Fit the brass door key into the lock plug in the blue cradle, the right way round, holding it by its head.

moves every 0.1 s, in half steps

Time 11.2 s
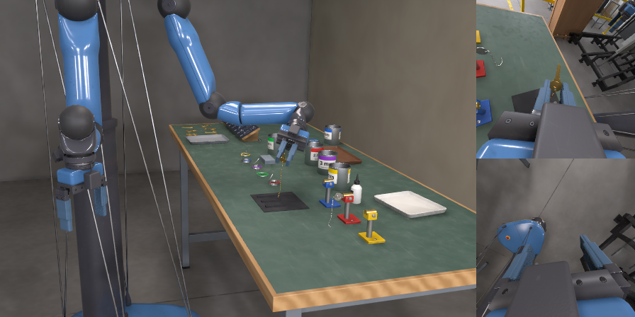C516 R412614518500600500452500412094e392580591 L533607628467551421406474522022e474574689

L505496490485466537500
L505498490483466537500
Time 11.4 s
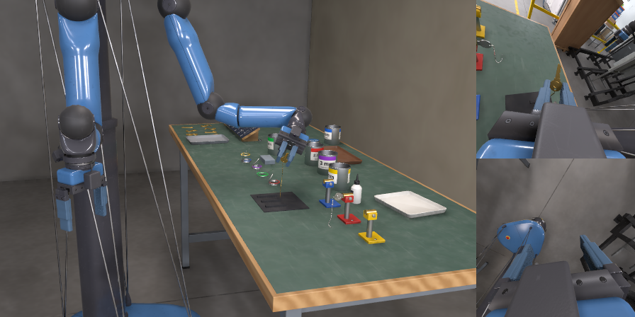C516 R412614518500600500452500412094e392580591 L534607627471542414409461512022e473575690

L507502490483466539500
L509506491485466539500
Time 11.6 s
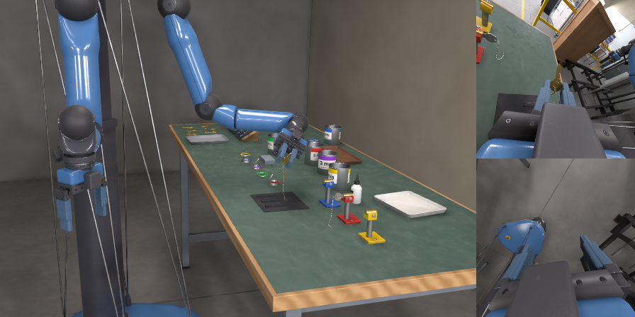C516 R412614518500600500452500412094e392580591 L535607626477532408414448504022e471576691

L511508491485466539500
L511510493485466539500
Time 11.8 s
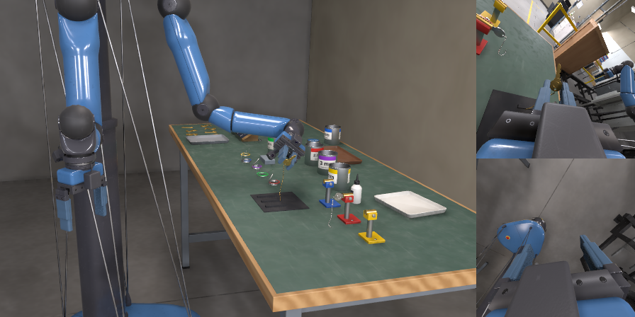C516 R412614518500600500452500412094e392580591 L536608625485524404423436496022e468577691

L512512495485466537500
L514516495485466537500
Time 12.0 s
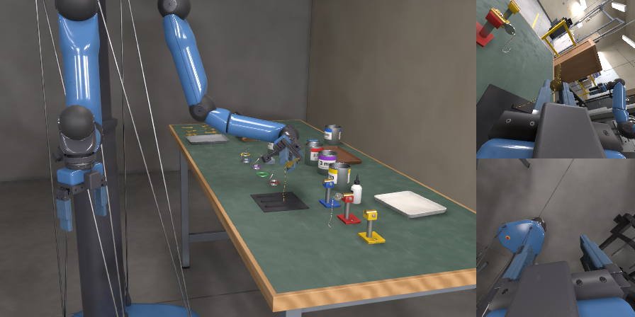C516 R412614518500600500452500412094e392580591 L537610624494517402434425491022e465577692

L516518495485466539500
L516520497485466539500
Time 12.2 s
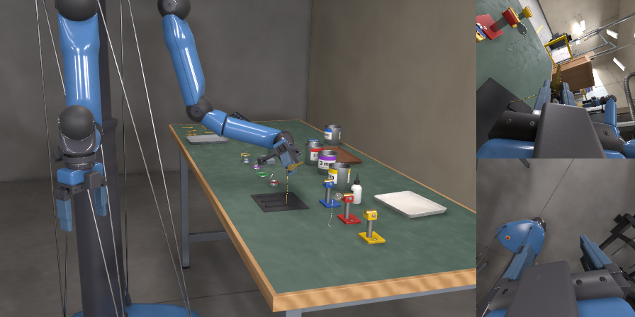C516 R412614518500600500452500412094e392580591 L539612623505511401448416488022e463578692

L518522499485466539500
L520524501485468539500
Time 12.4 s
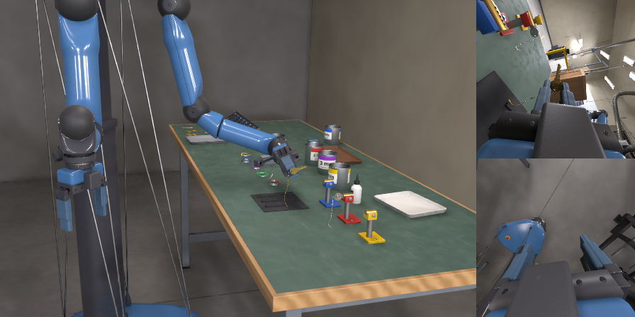C516 R412614518500600500452500412094e392580591 L541615623516507402463408488022e460579692

L520524501485468539500
L522526504485468539500
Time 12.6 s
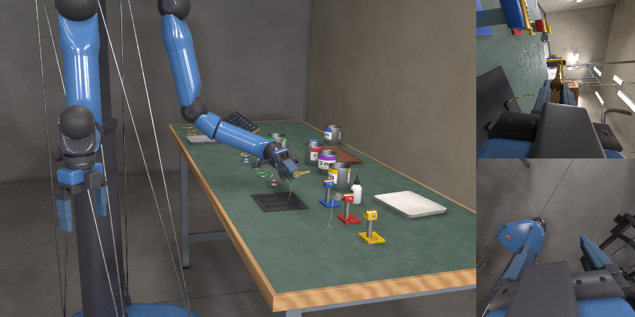C516 R412614518500600500452500412094e392580591 L544618624527504404478403489022e458579693

L522528506487468539500
L518524505490474531500
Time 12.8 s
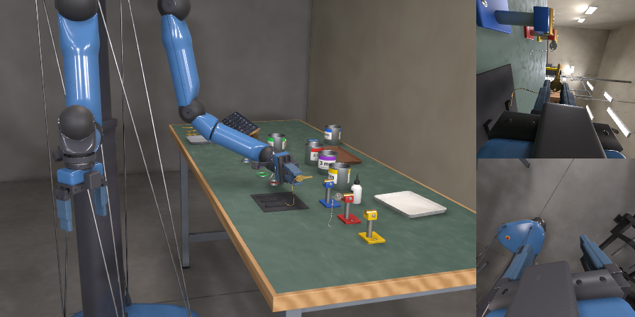C516 R412614518500600500452500412094e392580591 L546621624537505407494400493022e456580692

L514516505492482521500
L519508507495490512500
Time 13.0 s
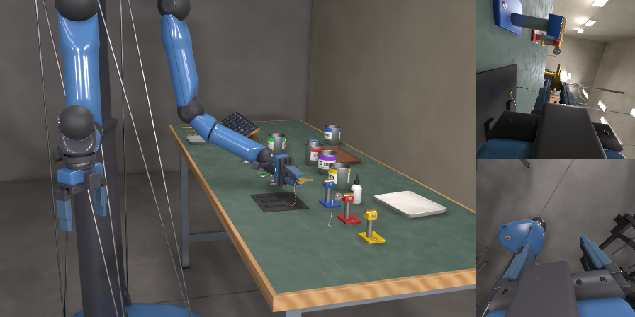C516 R412614518500600500452500412094e392580591 L548622625542505410501400495022e455580692

L525502508
L524498506
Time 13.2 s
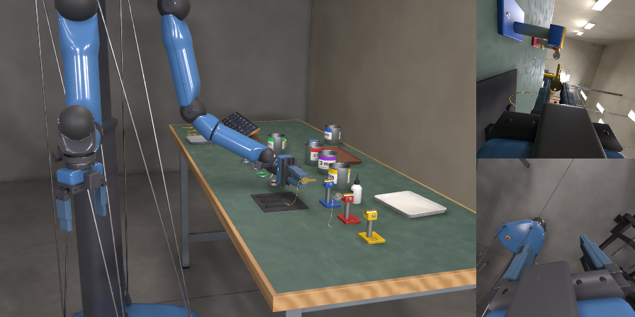C516 R412614518500600500452500412094e392580591 L551622626543504410501400496022e457579692

L516500505
L510498503
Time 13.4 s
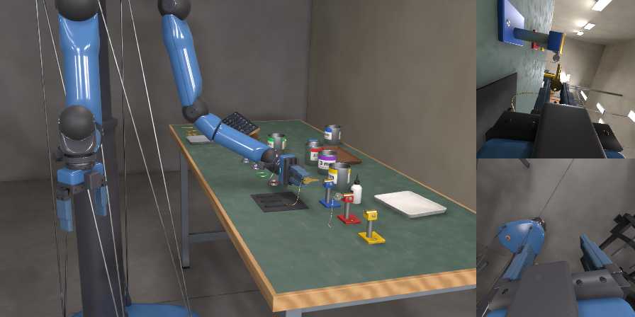C516 R413614518500600500452500412094e392580591 L552622626543505410501400496022e459579692

hold
L498500500
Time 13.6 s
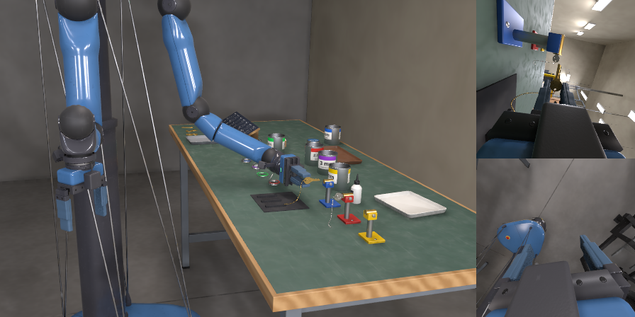C516 R412614518500600500452500412094e392580591 L553622626543505410501400496022e459579692

hold
hold
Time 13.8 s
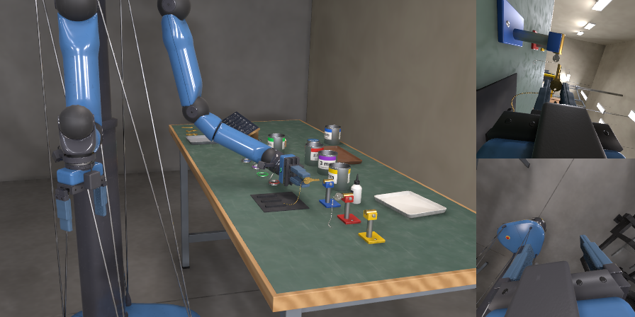C516 R412614518500600500452500412094e392580591 L552622626543505410501400496022e459579692

hold
hold
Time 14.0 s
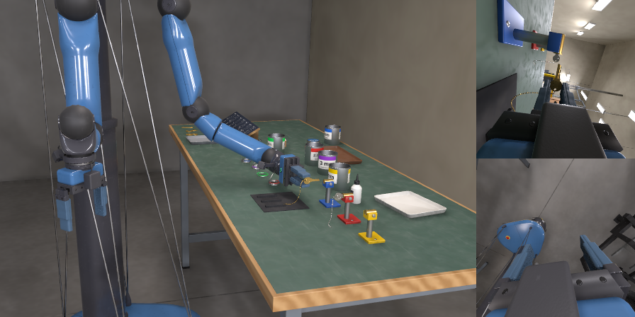C516 R412614518500600500452500412094e392580591 L552622626543505410501400496022e459579692

hold
hold
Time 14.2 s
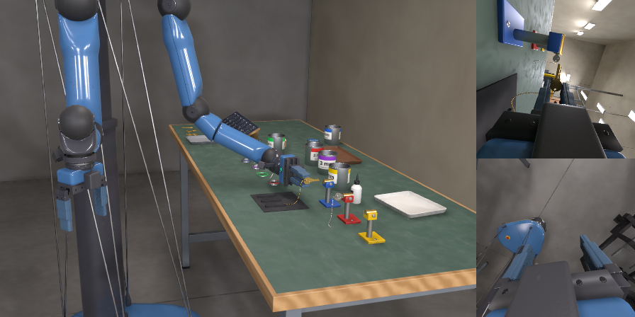C516 R412614518500600500452500412094e392580591 L552622626543505410501400496022e459579692

hold
hold
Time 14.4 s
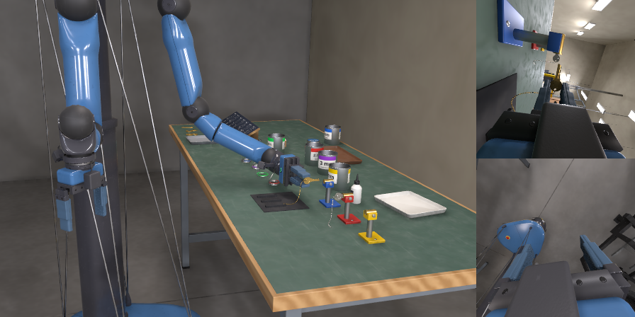C516 R412614518500600500452500412094e392580591 L552622626543505410501400496022e459579692

hold
hold
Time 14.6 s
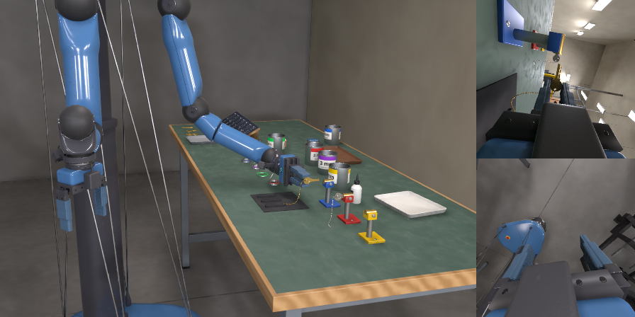C516 R412614518500600500452500412094e392580591 L552622626543505410501400496022e459579692

hold
hold
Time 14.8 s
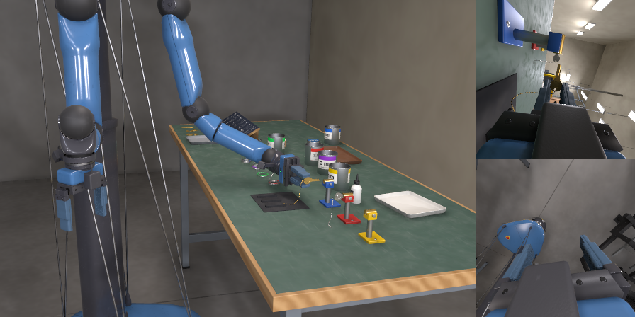C516 R412614518500600500452500412094e392580591 L552622626543505410501400496022e459579692

hold
hold
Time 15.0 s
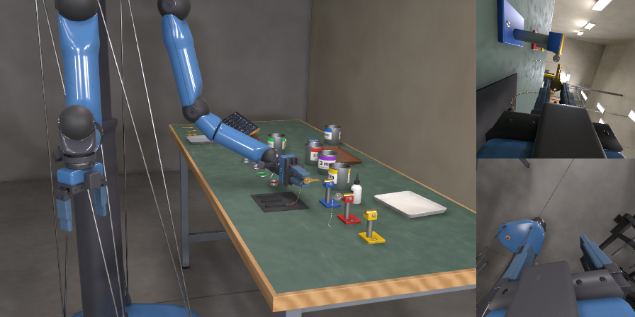C516 R412614518500600500452500412094e392580591 L552622626543505410501400496022e459579692

hold
hold
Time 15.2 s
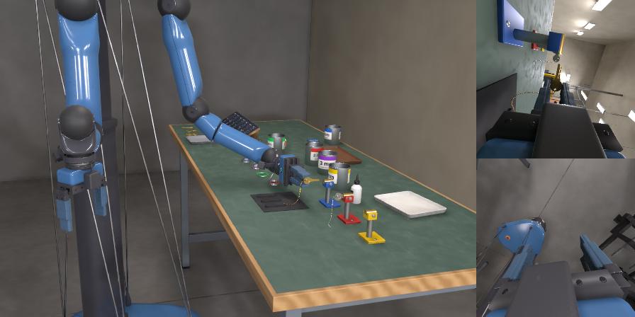C516 R412614518500600500452500412094e392580591 L552622626543505410501400496022e459579692

hold
hold
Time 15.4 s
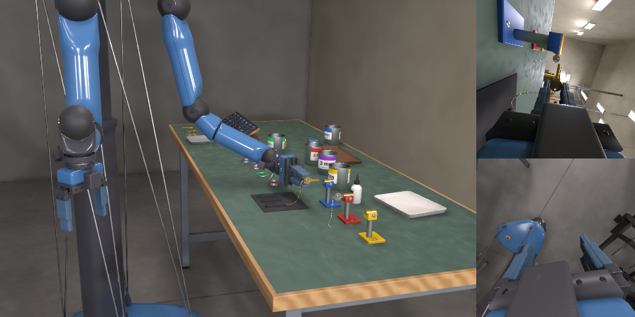C516 R412614518500600500452500412094e392580591 L552622626543505410501400496022e459579692

hold
hold
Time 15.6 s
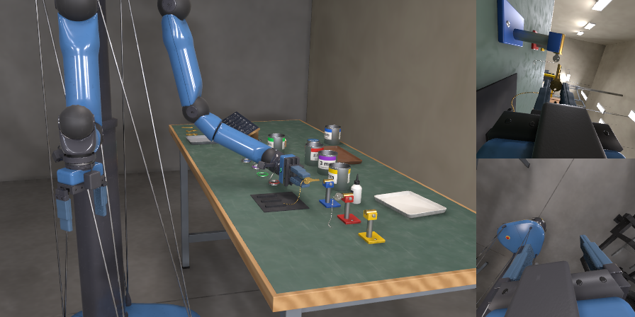C516 R412614518500600500452500412094e392580591 L552622626543505410501400496022e459579692

hold
hold
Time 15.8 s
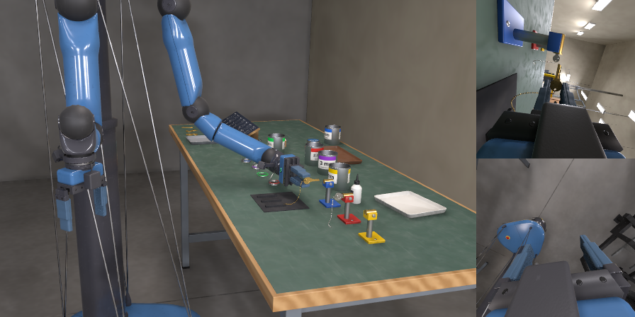C516 R412614518500600500452500412094e392580591 L552622626543505410501400496022e459579692

hold
L500500500
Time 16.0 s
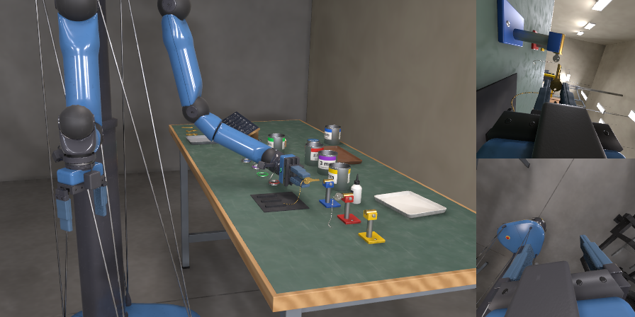C516 R412614518500600500452500412094e392580591 L552622626543505410501400496022e459579692

L504504502
L506506502
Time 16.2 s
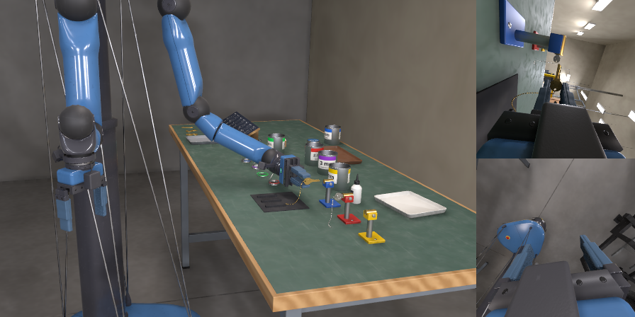C516 R412614518500600500452500412094e392580591 L553623626543505410501400496022e460579692

L506506502
L508506503500502502500
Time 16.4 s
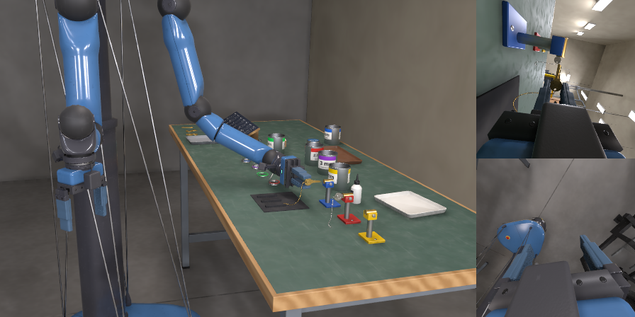C516 R412614518500600500452500412094e392580591 L553624627543505410501400496022e461578692

L510504503
L508504503
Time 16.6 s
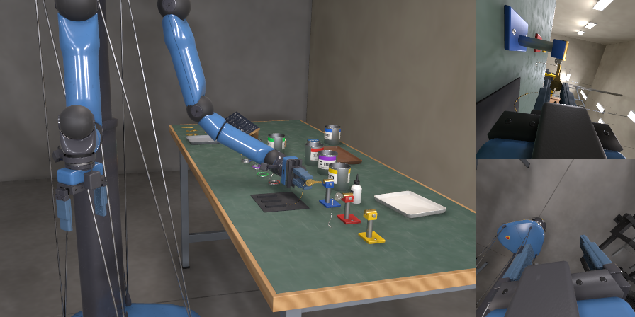C516 R412614518500600500452500412094e392580591 L554624627542505409502400496022e463578692

L510502503
L510500503
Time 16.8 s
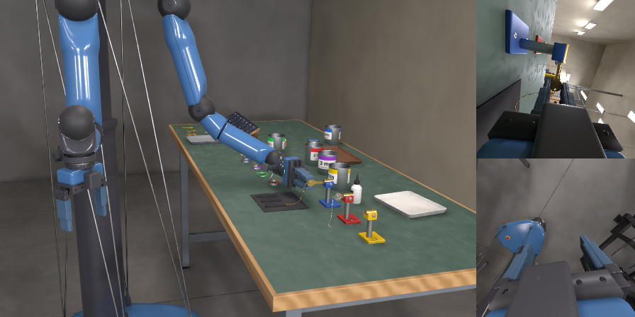C516 R412614518500600500452500412094e392580591 L556624627542505409502400496022e465578691

L510498503
L510500505
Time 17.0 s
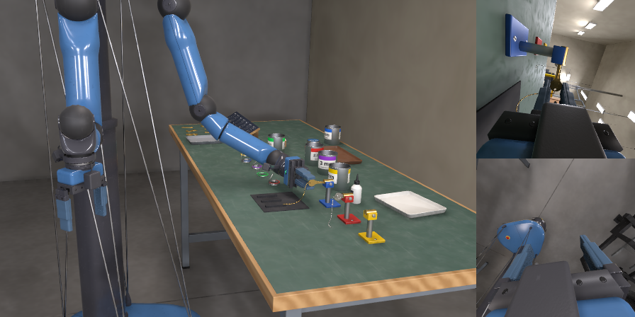C516 R412614518500600500452500412094e392580591 L556624628542505409502400496022e466577691

L512500505
L512498503
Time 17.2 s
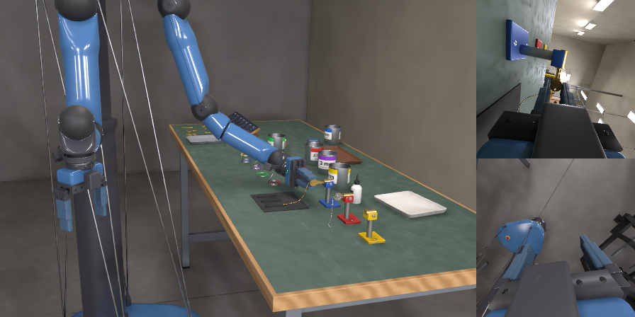C516 R412614518500600500452500412094e392580591 L558624628542505409502400496022e467577691

L510498503
L510498503
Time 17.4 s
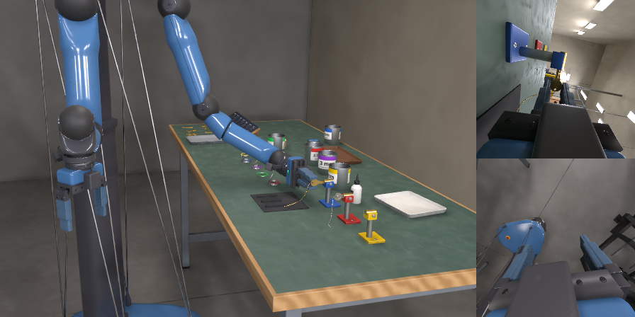C516 R412614518500600500452500412094e392580591 L558624628541505409502400496022e468577691

L514498503
L516498503
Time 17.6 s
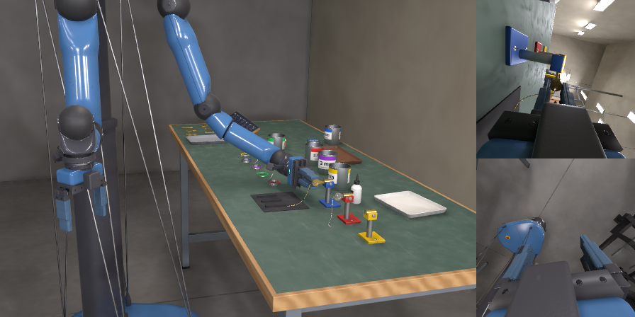C516 R412614518500600500452500412094e392580591 L560624628542505409503400496022e470576691

L514498505
L512498505
